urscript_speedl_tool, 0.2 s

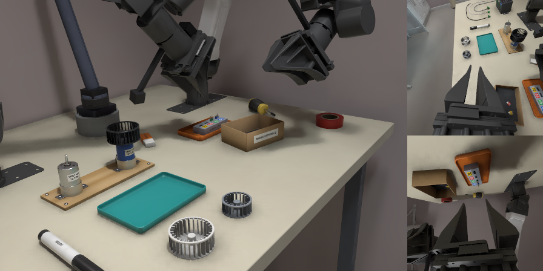R -27 220 842, 49 70 52, -75 2 67, 44. L 113 142 712, -56 48 -67, -59 34 73, 17. Camera 325, -1 36 93, 100 4 0

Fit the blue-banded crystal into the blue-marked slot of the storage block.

speedl(in_tool([-0.009, -0.001, -0.016, -0.02, -0.01, 0.00]), a=5) # right
rq_move(107) # right
speedl(in_tool([0.000, 0.000, 0.000, 0.00, 0.00, 0.00]), a=5) # left
rq_move(199) # left
